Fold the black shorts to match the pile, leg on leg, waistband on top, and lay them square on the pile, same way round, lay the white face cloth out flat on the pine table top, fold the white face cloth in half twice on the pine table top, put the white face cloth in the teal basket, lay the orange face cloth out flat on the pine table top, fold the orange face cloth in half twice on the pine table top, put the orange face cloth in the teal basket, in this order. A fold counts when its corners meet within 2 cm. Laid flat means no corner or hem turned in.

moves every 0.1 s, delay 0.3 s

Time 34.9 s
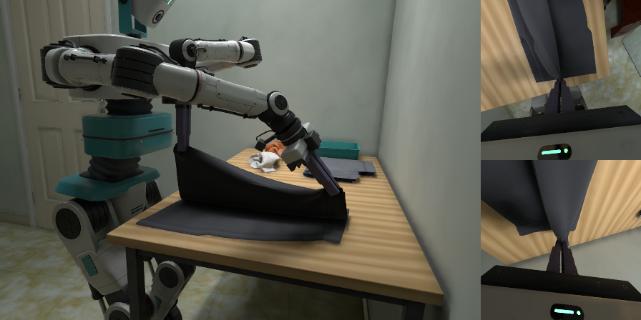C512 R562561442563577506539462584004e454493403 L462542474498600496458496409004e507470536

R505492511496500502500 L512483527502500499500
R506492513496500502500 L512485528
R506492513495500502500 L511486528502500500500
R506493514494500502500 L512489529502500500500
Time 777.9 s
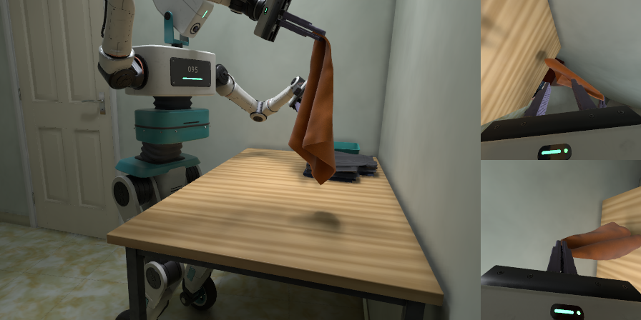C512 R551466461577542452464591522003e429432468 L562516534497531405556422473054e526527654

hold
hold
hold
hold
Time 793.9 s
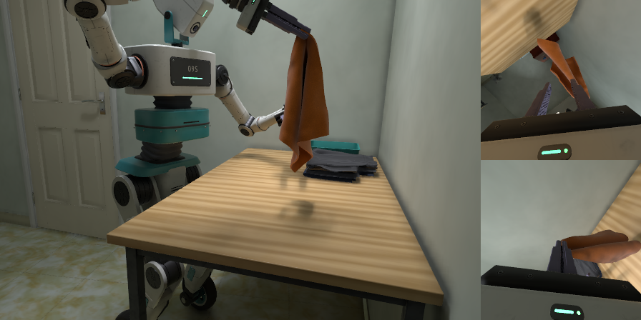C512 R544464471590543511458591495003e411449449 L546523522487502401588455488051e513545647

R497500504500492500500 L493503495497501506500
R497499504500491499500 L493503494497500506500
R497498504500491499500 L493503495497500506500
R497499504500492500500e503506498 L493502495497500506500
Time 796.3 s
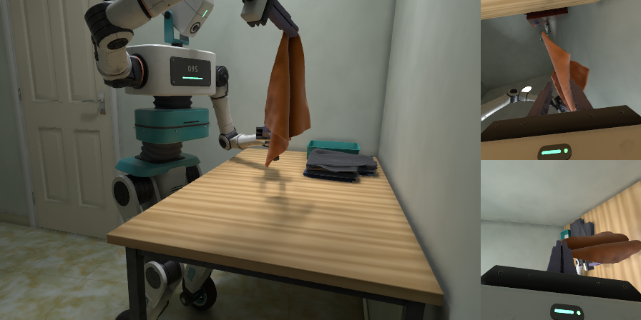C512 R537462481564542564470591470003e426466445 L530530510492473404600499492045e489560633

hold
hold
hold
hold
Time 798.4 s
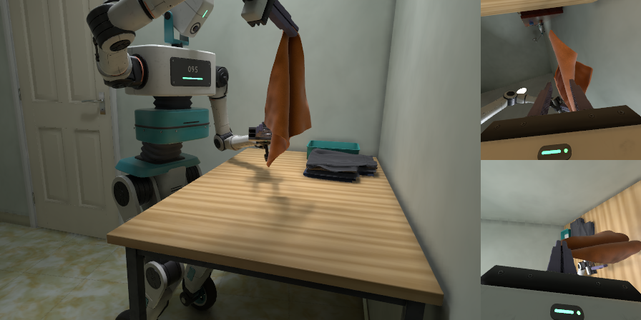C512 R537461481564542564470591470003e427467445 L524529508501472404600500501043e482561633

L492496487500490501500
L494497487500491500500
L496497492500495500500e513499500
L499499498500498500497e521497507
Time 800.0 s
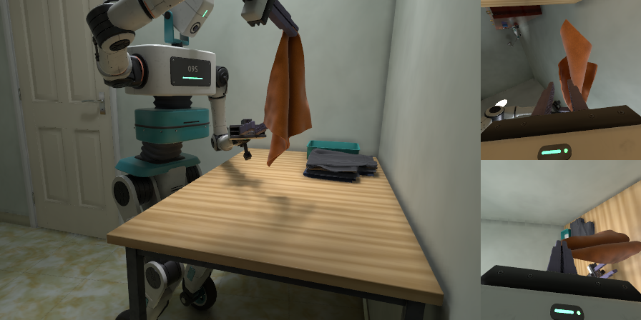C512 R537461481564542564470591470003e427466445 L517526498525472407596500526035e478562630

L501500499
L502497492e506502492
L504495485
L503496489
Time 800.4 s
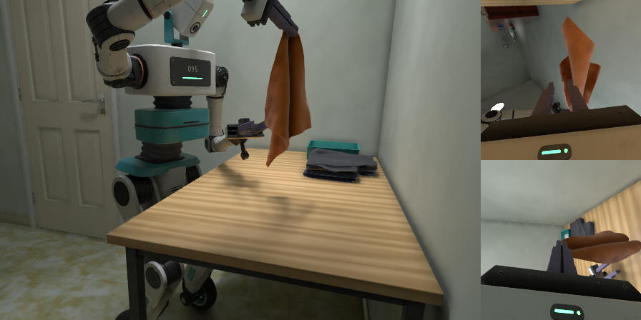C512 R537461481564542564470591470003e427467445 L516525495529473408595500530035e472563625

hold
L500500499500500500497
L503498493e506500493
L507496485
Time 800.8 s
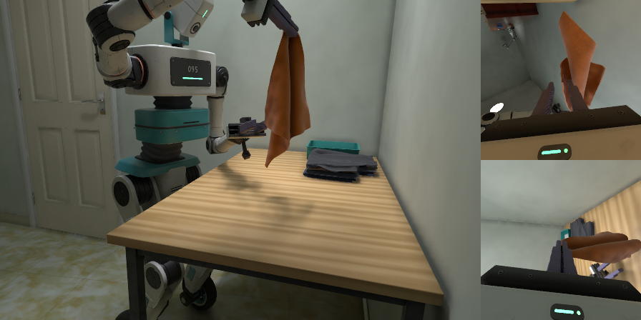C512 R537462481564542564470591470003e427467445 L517524491529473408595500530035e474564621

L508495485
L506496489
L503498494
hold
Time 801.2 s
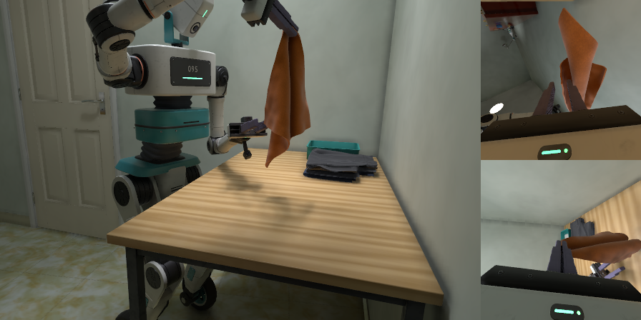C512 R537461481564542564470591470003e427466445 L519523488529472408595500530032e476564617

hold
hold
hold
hold
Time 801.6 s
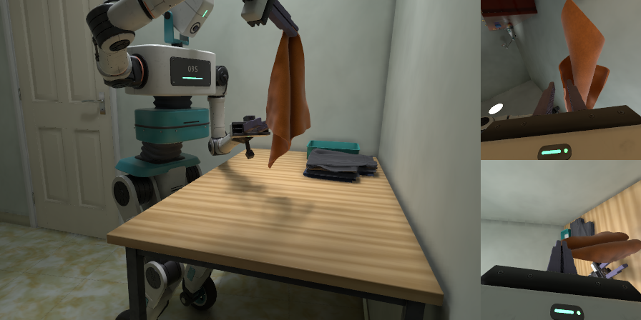C512 R537461481564542564470591470003e427467445 L520522484529473408595500530032e478564614

hold
hold
hold
hold
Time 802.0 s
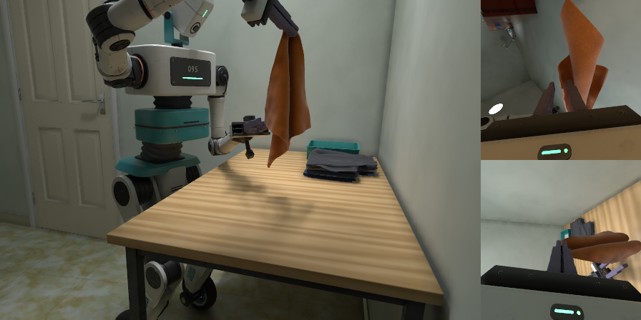C512 R537461481564542564470591470003e427467445 L520522484529473408595500530032e477564614

hold
hold
hold
hold
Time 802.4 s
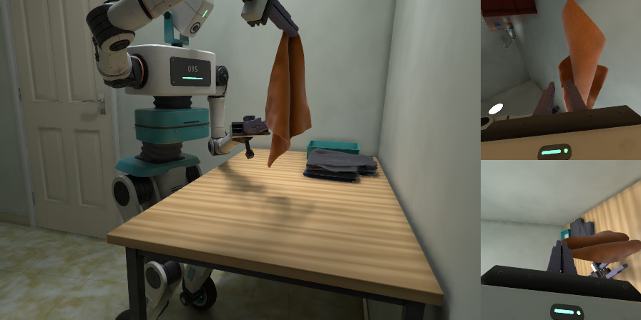C512 R537461481564542564470591470003e427467445 L520522484529473408595500530032e477564614

hold
hold
hold
hold
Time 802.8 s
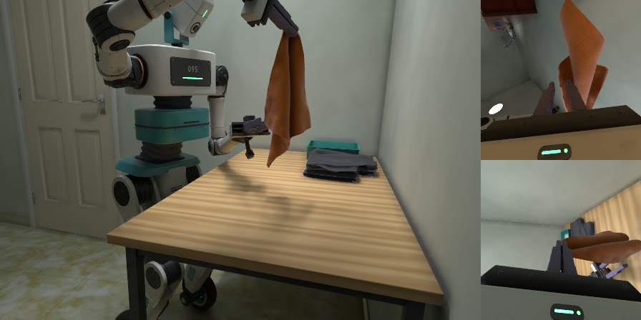C512 R537461481564542564470591470003e427467445 L520522484529473408595500530032e477564614

hold
hold
hold
hold
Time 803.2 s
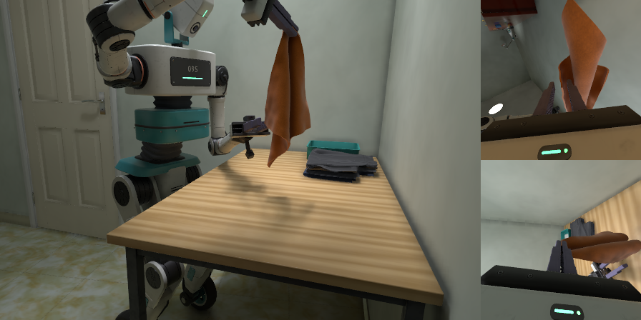C512 R537461481564542564470591470003e427467445 L520522484529473408595500530032e477564614

L500500500500500500484
hold
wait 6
L500500500500500500484
hold
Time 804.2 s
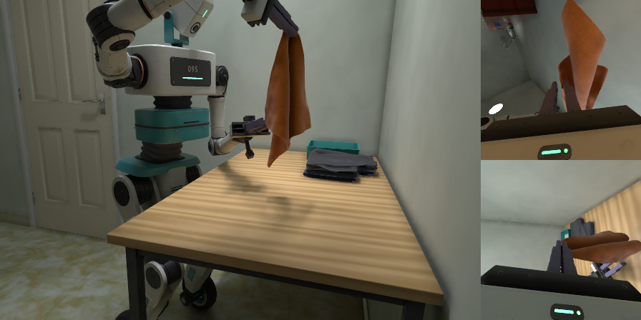C512 R537461481564542564470591470003e427467445 L520522484529473408595500530016e477564614

hold
hold
hold
hold
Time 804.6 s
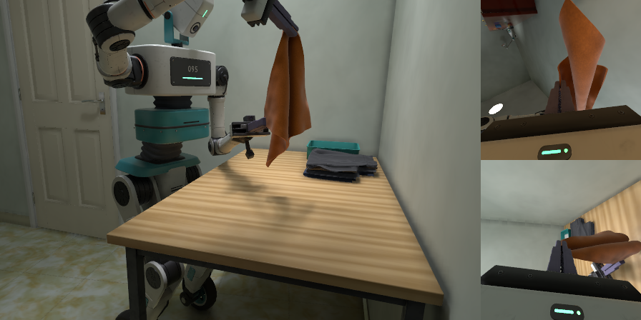C512 R537461481564542564470591470003e427467445 L520522484529473408595500530003e477564614

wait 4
R500500499 L502500501
R500501497500501500500 L504501502501500498500
R500501495500503500500 L506501503503500497500
R500502493499504500500 L508501504505501496500e511499505
R500502491499505501500 L510501504505501494500e515499506
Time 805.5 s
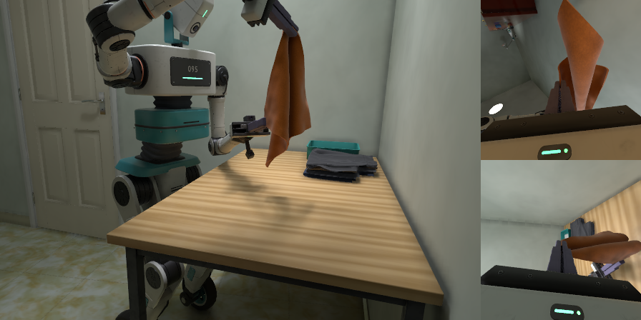C512 R537461481564542564470591470003e427467445 L521522485529473408595500530003e478564614

R501502490500506501500 L512502505506501493500e518498507
R501503489500507501500 L514502506507501493500e519497508
R501504488500508500500 L514501506507501492500e519496507
R500504489500507500500 L514501506507500492500e518496506
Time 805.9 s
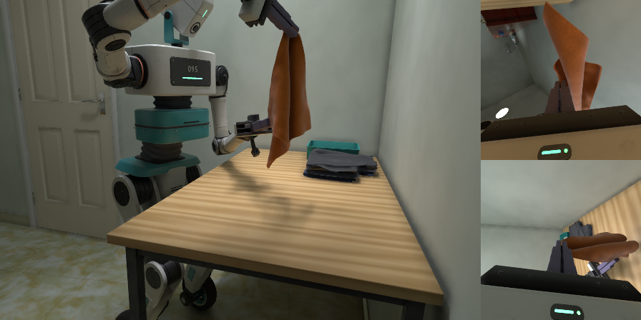C512 R537462478567543560468590471003e424467444 L524523486526476406595492529003e483564616

R500504488500507501500 L514501506507500492500e517495506
R501505488499507501500 L514500505507501492500e520494506
R501505489499507501500 L514500505508501492500
R501505489500507501500 L514500505508501492500
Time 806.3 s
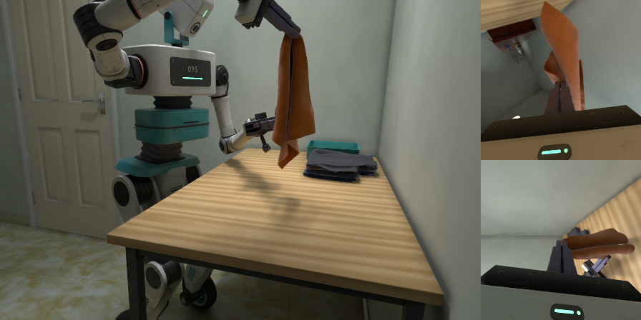C512 R537464473573543553464590475003e420467443 L530523489523483404594478526003e491562619

R500505490500507501500 L515499505507501493500
R500506490500508501500 L515499505507501493500
R501507490500508501500 L514498505507501492500
R501508489500507501500 L514498505507501492500
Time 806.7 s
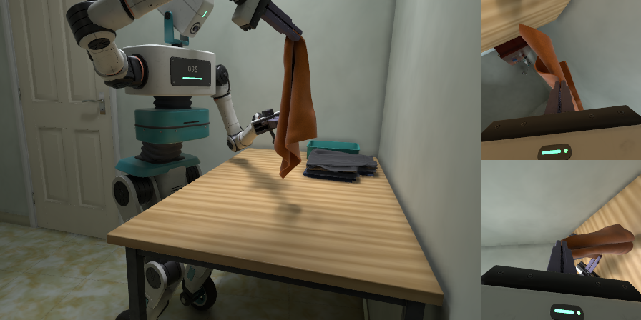C512 R538466468578545544461589479003e416466442 L536523491520492402591464521003e501559622

R500508489500507501500 L514498504507501492500
R500508491500507501500 L514497504507501492500
R501508491500508501500 L513497504508501493500
R501509490500508501500 L514497504508501493500
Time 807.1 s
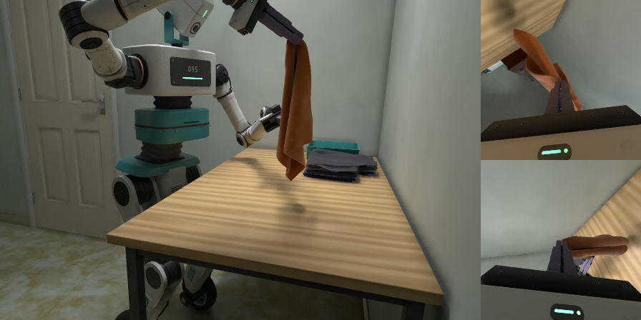C512 R538469464582546535457589483003e413466442 L543523493518500402586452516003e511554625

R501508490500507501500e494495501 L514497503507501492500
R501509491500507501500 L514497503507501492500e520482504
R501509492500507501500 L513496503507500492500e519482503
R501510492500507501500 L513495503507501492500e517482502
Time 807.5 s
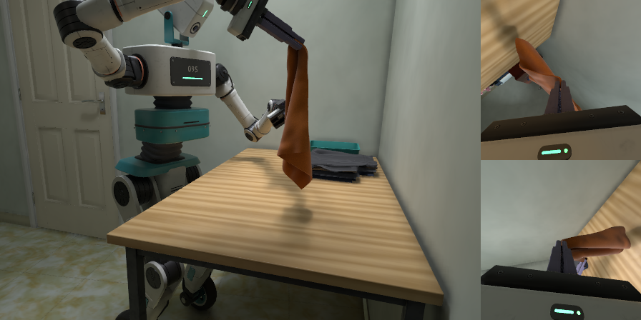C512 R538473460585547526455588488003e410466441 L549522495517509402581441508003e521547627

R501510492500507501500 L513496503507501493500e516483500
R501510492500508501500 L514495502507501493500
R501510492500508501500 L513494502507501492500
R502510492500507501500 L513494502508501492500
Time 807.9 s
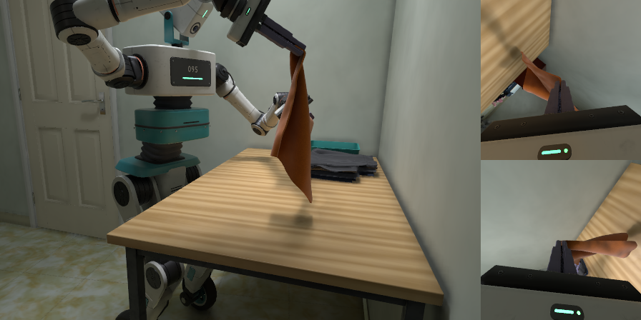C512 R538477456586548517453588493003e408464442 L555520496517517403573431501003e529540628

R502510493500507501500 L513494501508501492500
R502510494500507501500 L513493501507501492500
R502510494499507501500 L513492502507501492500
R502510494500508501500 L513491501507501493500
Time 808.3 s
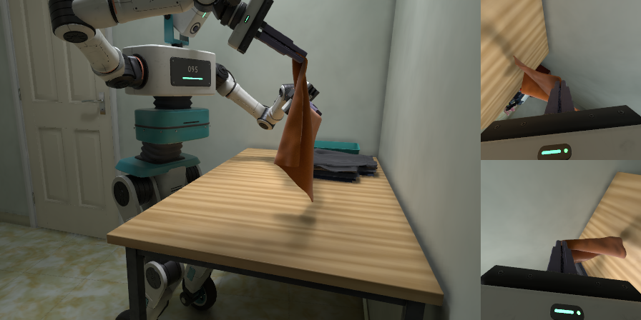C512 R539481452587549507451587498003e407463442 L561518497518525405564424492003e535533627

R502510494500508501500 L512491500507501493500
R502510494500507501500e503493503 L512491500507501492500
R502510495500507501500 L512491500508501492500
R503510496500507501500 L511491499508501492500
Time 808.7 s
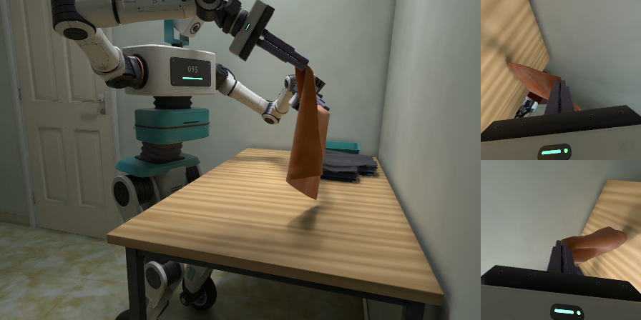C512 R540486449587550497450587504003e407461443 L567514497520533408555418483003e540526625

R503510496500508501500 L511491498507500492500
R503510496500508501500 L511490497507500492500
R503510496500507501500 L511490497507501492500
R504511496500507501500 L511490498507501493500
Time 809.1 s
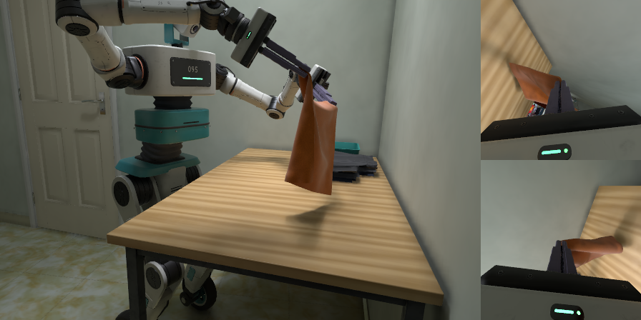C512 R541490447585551488450586509003e409459444 L572510497523540412544415473003e544520621

R504510497500507501500 L511490498507501493500
R504510497500507501500 L511489498507501492500
R504510497500507501500 L509490498507501493500
R503509497500506500500 L508492498506500494500
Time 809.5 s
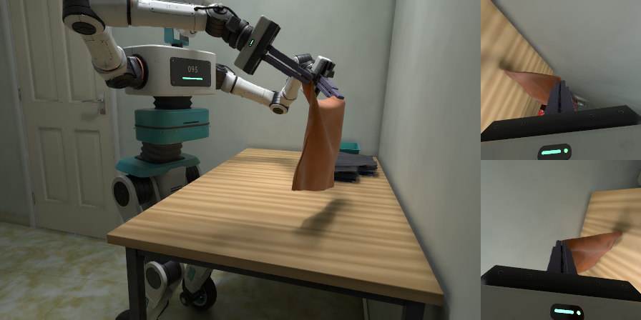C512 R543495445583552478450585514003e413458445 L576506495527546416534413463003e547514616

R503506499500505500500 L507492498505500495500
R502504500500503500500 L505494498503501496500
R501503499500502500500 L503497499502500497500
hold
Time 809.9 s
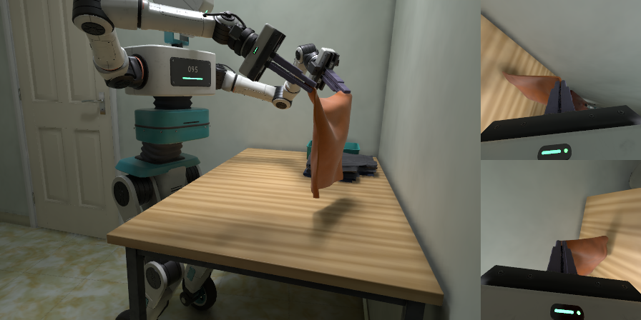C512 R544499444580553470451585519003e418458445 L581502495532552420525415455003e549508611

R500501500 L500499500
hold
hold
hold
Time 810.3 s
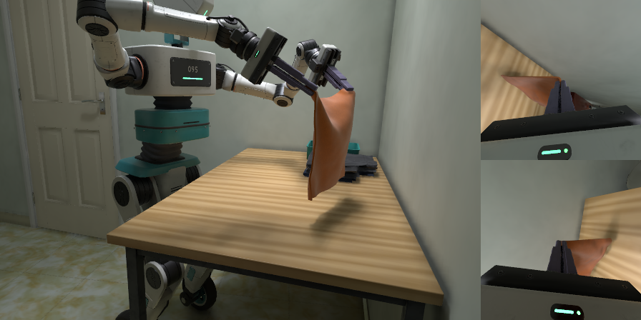C512 R545500444578553467451585520003e420458446 L582500494534553422521415452003e550506609

hold
hold
hold
hold
